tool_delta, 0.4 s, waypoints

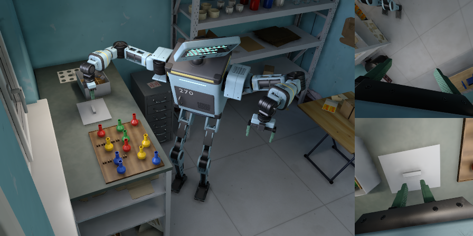R -521 1235 1702, -1 100 1, 46 1 -89, 33. L 461 1114 1212, 0 100 0, 93 0 -38, 110. Base. Camera 1376, 2 64 77, 100 -3 0

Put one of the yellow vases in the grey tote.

R489648497499500499503 L500500500 B500500500
